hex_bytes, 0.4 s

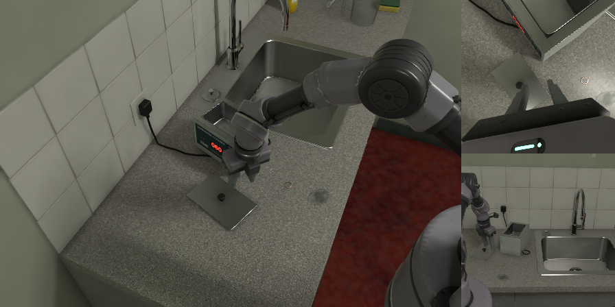R 23 866 682, -8 99 15, 91 1 42, 46. Camera 939, -1 74 67, 100 1 0

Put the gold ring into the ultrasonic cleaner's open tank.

74BC3883A7F96CB7F7945
